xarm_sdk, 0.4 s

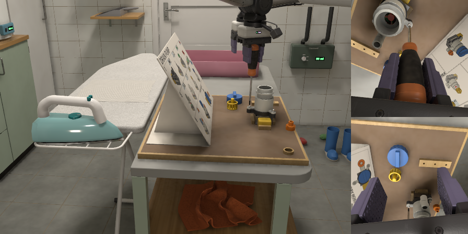R 560 -260 218, 0 0 -100, -52 -85 0, 70. L 388 -99 237, 0 1 -100, 38 92 1, 29. Base. Camera -378 854 523, 72 -59 -38, -64 -77 -1
right.set_servo_cartesian([559.9, -259.5, 217.6, -179.9, -0.1, -31.6])
right.set_gripper_position(632)
left.set_servo_cartesian([388.5, -99.3, 237.3, 179.6, 0.0, 157.4])
left.set_gripper_position(261)
base.move(0.0, 0.0, 0.0)

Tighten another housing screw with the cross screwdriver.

right.set_servo_cartesian([560.1, -259.4, 217.4, -179.9, -0.1, -31.6])
left.set_servo_cartesian([381.6, -91.7, 246.6, 179.7, 0.1, 204.8])
left.set_gripper_position(1)
